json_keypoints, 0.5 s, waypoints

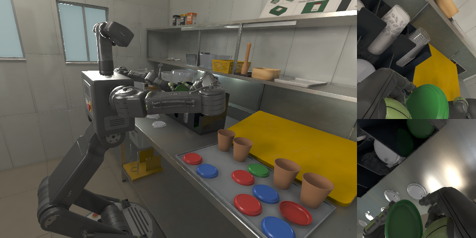R 437 -24 262, -17 98 -3, 10 -2 -99, 73, tips 15 -13 123, 15 106 124, 6 44 71, -10 41 61, -22 41 55. L 441 4 261, -3 -98 -18, -96 -2 26, 60, tips 15 6 125, 15 -95 127, 6 -44 67, -10 -42 59, -22 -40 54. Base. Camera -198 -904 512, 54 76 -36, 83 -55 6
{"right": {"points": [458.4, -141.8, 266.4, 432.9, -22.9, 308.4, 442.1, -24.5, 216.1], "thumb": [14.8, -13.1, 122.7], "index": [15.2, 105.8, 123.6], "middle": [6.2, 43.6, 70.8], "ring": [-10.3, 41.0, 61.2], "little": [-22.2, 40.9, 55.4]}, "left": {"points": [444.2, 121.5, 283.2, 402.4, 2.6, 272.0, 479.8, 4.5, 250.8], "thumb": [14.9, 6.1, 124.8], "index": [15.3, -94.5, 126.9], "middle": [6.0, -43.7, 66.6], "ring": [-9.9, -42.0, 59.2], "little": [-21.6, -40.5, 53.9]}, "base": [0.0, 0.0, 0.000]}

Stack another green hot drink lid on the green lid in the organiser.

{"right": {"points": [451.3, -228.3, 270.7, 417.1, -107.3, 295.8, 431.7, -118.6, 207.3], "thumb": [14.9, -13.0, 122.7], "index": [15.3, 105.3, 123.8], "middle": [6.2, 43.9, 73.7], "ring": [-10.2, 40.8, 64.6], "little": [-21.0, 39.3, 59.1]}, "left": {"points": [454.3, 129.8, 325.0, 406.1, 18.6, 290.6, 481.5, 16.6, 276.8], "thumb": [16.0, 3.2, 125.1], "index": [15.3, -94.3, 126.6], "middle": [6.0, -43.6, 67.0], "ring": [-9.9, -42.1, 58.9], "little": [-21.4, -40.5, 53.8]}, "base": [0.1, 0.0, 0.000]}
